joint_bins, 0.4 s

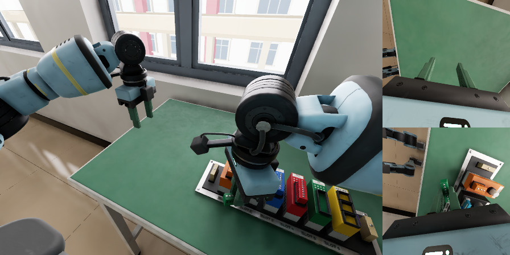R joints 129 10 -84 101 -82 95 -29, 429 29 122, -1 1 -100, 86 51 0, 14. L joints 124 55 -76 91 91 -105 -55, 550 359 147, 1 0 -100, 100 -1 1, 53. Torso joints 325. Base. Camera 219 37 440, 73 34 -60, 42 -91 0

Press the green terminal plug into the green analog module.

131 148 139 130 133 140 60 0 128 128 128 128 128 128 128 123 128 128 128 128
